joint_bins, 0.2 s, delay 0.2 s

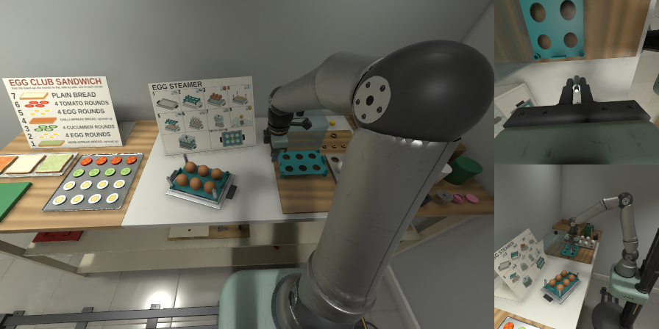R joints 15 15 22 112 -7 54 -82, 481 29 122, 0 0 -100, -100 -3 0, 13. Torso joints 478. Base. Head -2 49. Camera 10 147 626, 65 -3 -76, -4 -100 0

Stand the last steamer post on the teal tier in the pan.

110 134 133 122 123 129 152 18 128 128 128 128 128 128
